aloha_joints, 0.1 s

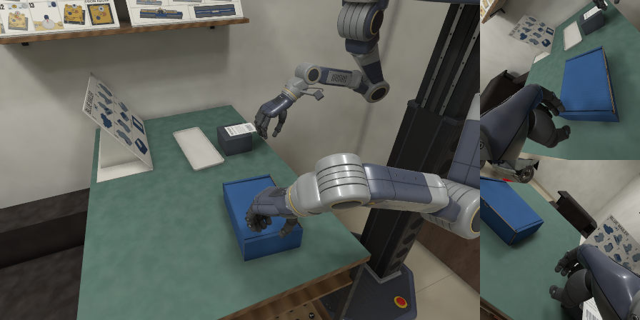R joints -19 -33 31 133 24 -57 -13, 343 -245 924, 18 -1 -98, 98 12 17, 26, tips 15 27 124, 21 67 125, 4 68 125, -13 68 121, -28 70 109. L joints 26 35 -29 81 51 -89 -54, 526 138 933, 2 -3 -100, -41 91 -4, 26, tips 15 -26 124, 21 -67 125, 4 -68 125, -13 -68 121, -28 -70 109. Torso joints 645. Base. Camera 732 482 1387, -29 -77 -57, -93 37 -2
[0.446, 0.611, -0.511, 1.409, 0.886, -1.558, -0.947, 0.27, 0.015, -0.026, 0.124, 0.021, -0.067, 0.125, 0.004, -0.068, 0.125, -0.013, -0.068, 0.121, -0.028, -0.070, 0.109, -0.329, -0.573, 0.534, 2.314, 0.419, -0.986, -0.220, 0.27, 0.015, 0.027, 0.124, 0.021, 0.067, 0.125, 0.004, 0.068, 0.125, -0.013, 0.068, 0.121, -0.028, 0.070, 0.109, 0.645, 0.000, 0.000, 0.000]

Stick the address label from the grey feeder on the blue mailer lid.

[0.444, 0.615, -0.511, 1.405, 0.886, -1.562, -0.944, 0.28, 0.015, -0.025, 0.124, 0.021, -0.067, 0.125, 0.004, -0.067, 0.125, -0.013, -0.068, 0.121, -0.028, -0.070, 0.109, -0.304, -0.757, 0.722, 2.270, 0.777, -0.796, -0.422, 0.27, 0.015, 0.027, 0.124, 0.021, 0.067, 0.125, 0.004, 0.068, 0.125, -0.013, 0.068, 0.121, -0.028, 0.070, 0.109, 0.644, 0.000, 0.000, 0.000]
